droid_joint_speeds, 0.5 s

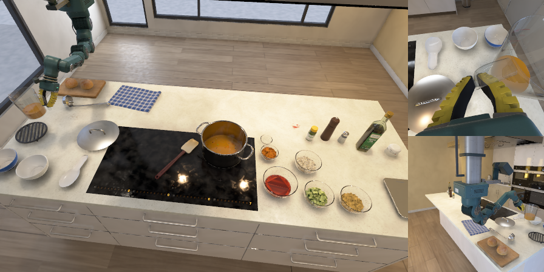R joints -17 44 47 20 -21 -77 11, 675 64 1140, 62 -17 -77, 0 -98 22, 7. Torso joints 345. Base. Camera 1522 1039 1985, -66 -8 -75, -13 99 1

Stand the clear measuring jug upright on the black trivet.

[0.00, 0.00, 0.00, 0.00, 0.00, 0.00, 0.00, 0.98, 0.000, 0.002, -0.121, 0.000]
